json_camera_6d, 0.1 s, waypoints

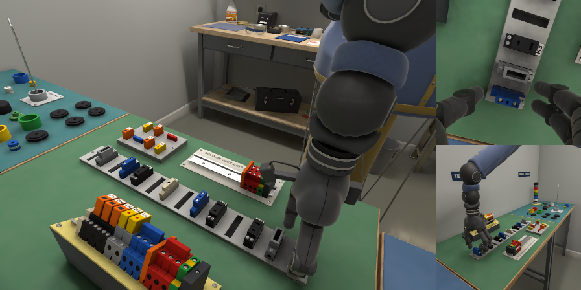R 136 170 417, -5 83 56, 31 -52 79, 71, tips 0 -48 176, 15 46 178, -15 46 178. Camera 418, 5 -83 -56
{"arm": {"position": [0.136, 0.170, 0.417], "rotation": [-0.948, -0.219, 0.231, 0.314, -0.519, 0.795], "gripper": 0.071, "thumb": [0.000, -0.048, 0.176], "index": [0.015, 0.046, 0.178], "middle": [-0.015, 0.046, 0.178]}}

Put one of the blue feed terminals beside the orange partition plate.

{"arm": {"position": [0.136, 0.182, 0.426], "rotation": [-0.948, -0.219, 0.231, 0.313, -0.517, 0.797], "gripper": 0.071, "thumb": [0.000, -0.047, 0.176], "index": [0.015, 0.047, 0.178], "middle": [-0.015, 0.047, 0.179]}}
